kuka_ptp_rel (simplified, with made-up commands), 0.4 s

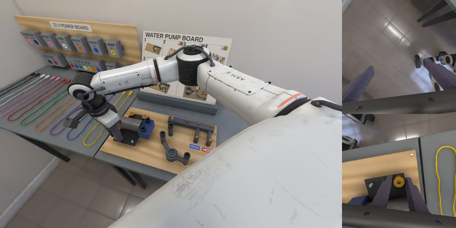R joints 86 8 -96 75 -92 83 -44, 494 -1 48, 0 0 -100, 93 37 0, 34. L joints 143 85 -115 112 -74 114 -150, 330 430 270, 0 0 -100, 0 -100 0, 128. Torso joints 394. Base. Head -34 49. Camera 135 -44 510, 54 -37 -76, -56 -83 0

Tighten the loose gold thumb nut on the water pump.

R: PTP_REL {A1 0.14, A2 0.12, A3 -0.20, A4 0.20, A5 0.13, A6 -0.33, A7 -48.91}
